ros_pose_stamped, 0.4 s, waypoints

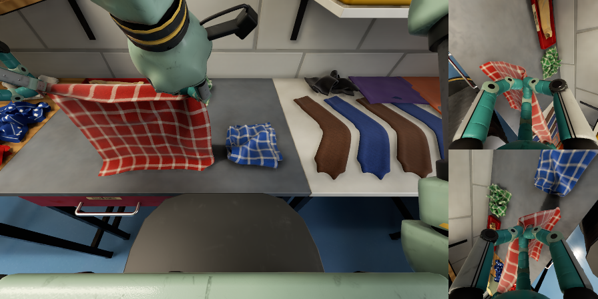R 375 62 1041, 61 0 -80, -78 22 -59, 0, tips 0 -9 144, 3 6 143, -7 5 144. L 377 351 1040, 60 0 -80, 78 20 59, 1, tips 0 8 142, 4 -7 141, -9 3 141. Base. Head 0 52. Camera 99 2 1207, 62 0 -78, 0 -100 0
right_pose: {position: {x: 0.3755, y: 0.0625, z: 1.0408}, orientation: {x: -0.593, y: 0.739, z: -0.201, w: 0.248}}
right_gripper: {position: 0.0002}
right_thumb: {thumb_x: 0.0000, thumb_y: -0.0085, thumb_z: 0.1438}
right_index: {index_x: 0.0034, index_y: 0.0064, index_z: 0.1427}
right_middle: {middle_x: -0.0070, middle_y: 0.0048, middle_z: 0.1438}
left_pose: {position: {x: 0.3771, y: 0.3506, z: 1.0402}, orientation: {x: 0.601, y: 0.733, z: 0.201, w: 0.247}}
left_gripper: {position: 0.0007}
left_thumb: {thumb_x: 0.0000, thumb_y: 0.0078, thumb_z: 0.1423}
left_index: {index_x: 0.0036, index_y: -0.0066, index_z: 0.1415}
left_middle: {middle_x: -0.0091, middle_y: 0.0031, middle_z: 0.1412}
base: {forward: 0.0000, left: 0.0000, turn_left: 0.000}
head: {pan: -0.001, tilt: 0.899}

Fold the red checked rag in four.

right_pose: {position: {x: 0.4137, y: 0.0614, z: 1.0079}, orientation: {x: -0.596, y: 0.742, z: -0.194, w: 0.240}}
right_gripper: {position: 0.0234}
right_thumb: {thumb_x: 0.0000, thumb_y: 0.0136, thumb_z: 0.1288}
right_index: {index_x: -0.0196, index_y: -0.0110, index_z: 0.1209}
right_middle: {middle_x: 0.0202, middle_y: -0.0120, middle_z: 0.1198}
left_pose: {position: {x: 0.4154, y: 0.3504, z: 1.0077}, orientation: {x: 0.602, y: 0.737, z: 0.195, w: 0.238}}
left_gripper: {position: 0.0175}
left_thumb: {thumb_x: 0.0000, thumb_y: -0.0094, thumb_z: 0.1309}
left_index: {index_x: -0.0170, index_y: 0.0096, index_z: 0.1218}
left_middle: {middle_x: 0.0174, middle_y: 0.0097, middle_z: 0.1218}
